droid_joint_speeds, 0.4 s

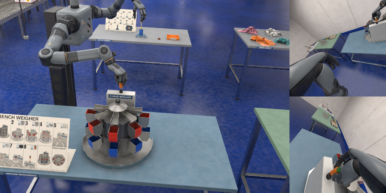R joints -7 67 2 119 39 -69 50, 525 -453 1087, 4 -1 -100, 93 -37 4, 6, tips 18 31 124, 25 62 125, 6 45 63, -14 44 56. L joints 22 73 16 131 90 -94 17, 469 281 1313, 1 1 -100, -86 51 0, 69, tips 17 -4 124, 27 -89 125, 6 -89 125, -13 -40 67. Torso joints 791. Base. Camera 924 -1870 1865, -15 85 -51, 98 20 5

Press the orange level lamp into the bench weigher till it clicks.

[-0.01, -0.03, -0.04, -0.03, -0.05, 0.05, 0.00, 1.00, -0.004, 0.000, 0.000, 0.000, 0.000, 0.000, 0.000, 0.000, 0.000, 0.000, -0.003, 0.002, 0.00, 0.00, 0.00, 0.00, 0.00, 0.00, 0.00, 0.28, 0.000, 0.000, 0.000, 0.000, 0.000, 0.000, 0.000, 0.000, 0.000, 0.000, 0.000, 0.000, 0.000, 0.000, 0.000, 0.000]
